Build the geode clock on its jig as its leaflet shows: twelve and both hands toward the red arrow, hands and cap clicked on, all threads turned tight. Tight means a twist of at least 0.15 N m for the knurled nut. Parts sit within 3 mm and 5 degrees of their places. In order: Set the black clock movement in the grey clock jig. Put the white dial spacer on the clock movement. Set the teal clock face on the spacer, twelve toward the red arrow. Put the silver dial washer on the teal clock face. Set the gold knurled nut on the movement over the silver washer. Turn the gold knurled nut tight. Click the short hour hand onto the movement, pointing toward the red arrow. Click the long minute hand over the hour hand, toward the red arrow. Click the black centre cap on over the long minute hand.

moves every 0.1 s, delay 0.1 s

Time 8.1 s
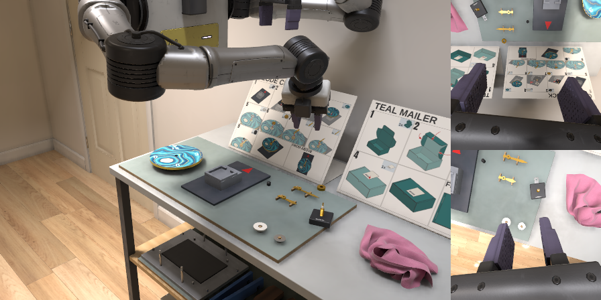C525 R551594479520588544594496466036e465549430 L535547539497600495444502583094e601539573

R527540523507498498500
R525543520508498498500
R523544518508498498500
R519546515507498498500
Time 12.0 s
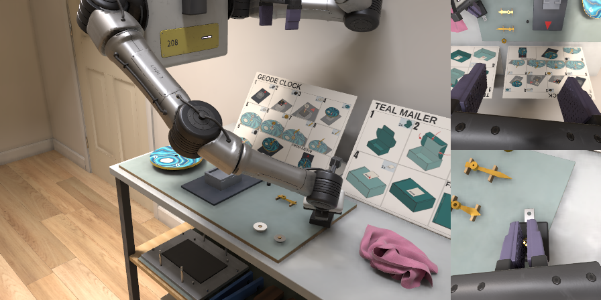C525 R566655493521569569596500471008e481589462 L535547539497600495444502583094e601539573

R484474511500504500500
R473477519500505500500
R464482526501506500500e466494470
R459488530501506500500e466495475
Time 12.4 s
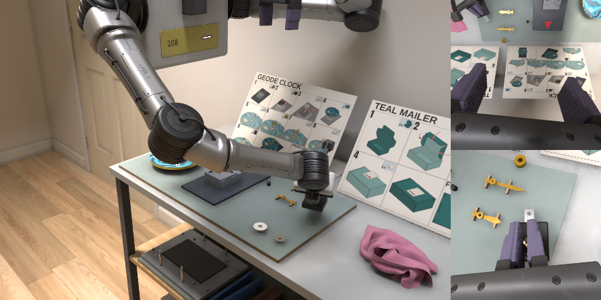C525 R558645499526570567594499465008e469587449 L535547539497600495444502583094e601539573

R458492531501506500500
R457496532501506500500
R457498532500507500500
R457498531500507500500
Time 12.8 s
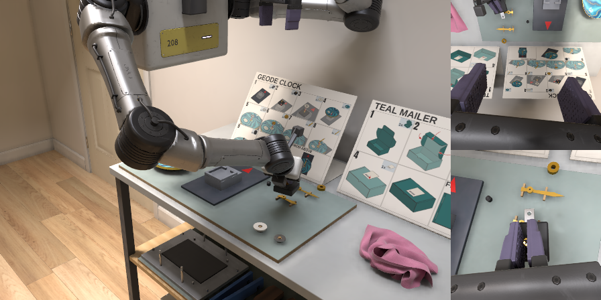C525 R540643512532569564590499456008e456586442 L535547539497600495444502583094e601539573

R457498531501506501500
R457499531501506501500
R457499532500507500500
R457499532500507500500
